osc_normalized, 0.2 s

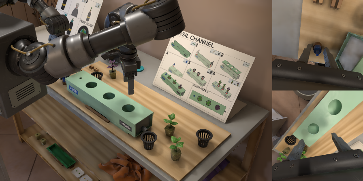R 390 -339 995, 0 0 -100, 67 74 0, 82. L 433 87 841, 0 0 -100, -17 -99 0, 38. Base. Camera -425 -947 1682, 67 47 -57, 58 -82 0

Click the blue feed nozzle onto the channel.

[0.000, 0.000, 0.000, 0.000, 0.000, 0.000, -0.49, 0.000, 0.000, 0.000, 0.000, 0.000, 0.000, 0.84, 0.000, 0.000, 0.000]
